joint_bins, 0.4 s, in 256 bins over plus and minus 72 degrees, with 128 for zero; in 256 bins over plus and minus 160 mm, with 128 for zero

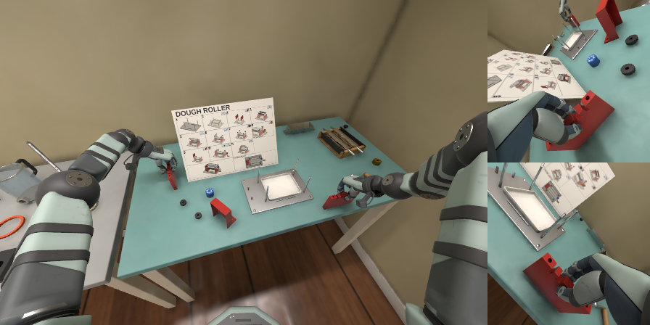R joints 133 18 -32 106 -37 3 -39, 501 -375 928, -1 -1 -100, 97 25 -1, 8, tips 13 28 104, 20 49 105, 4 49 105, -8 34 52. L joints 97 28 40 33 14 -66 -105, 642 297 927, 0 0 -100, -33 94 0, 8, tips 13 -29 104, 19 -50 105, 5 -50 105, -8 -34 53. Torso joints 745. Base. Camera 137 -2 1480, 70 -1 -72, -2 -100 0

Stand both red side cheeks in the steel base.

138 124 124 131 128 121 131 0 128 128 128 128 128 128 128 128 128 128 128 126 138 130 125 135 131 127 129 0 128 128 128 128 129 128 128 129 128 128 128 126 128 128 128 128
